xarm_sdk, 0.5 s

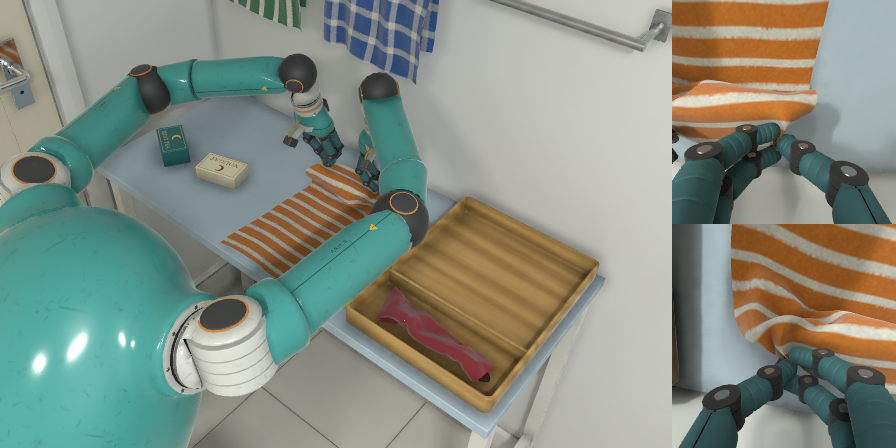R 668 -51 71, 14 0 -99, -29 96 -4, 0, tips 0 2 143, 12 12 146, -12 1 145. L 645 87 88, 29 -3 -96, 2 100 -2, 0, tips 0 3 146, 12 -11 146, -12 -9 148. Base. Camera -224 -683 966, 56 47 -68, 65 -76 1
right.set_servo_cartesian([667.9, -51.3, 70.9, -177.7, 7.5, -162.9])
right.set_gripper_position(0)
right.move_thumb(0.0, 2.3, 143.4)
right.move_index(11.5, 12.4, 145.8)
right.move_middle(-11.5, 1.1, 145.4)
left.set_servo_cartesian([644.5, 86.8, 87.6, -178.6, 16.9, 179.3])
left.set_gripper_position(0)
left.move_thumb(0.0, 2.6, 145.9)
left.move_index(11.5, -11.3, 145.8)
left.move_middle(-11.5, -9.0, 147.8)
base.move(0.0, 0.0, 0.0)

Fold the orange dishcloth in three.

right.set_servo_cartesian([635.2, -78.6, 101.5, -178.0, 17.0, -171.9])
right.move_thumb(0.0, 10.5, 139.0)
right.move_index(11.5, 4.4, 142.6)
right.move_middle(-11.5, -6.2, 141.3)
left.set_servo_cartesian([628.9, 78.9, 106.3, -179.0, 19.3, 179.8])
left.move_thumb(0.0, -4.5, 142.7)
left.move_index(11.5, -8.2, 144.7)
left.move_middle(-11.5, -0.8, 144.6)
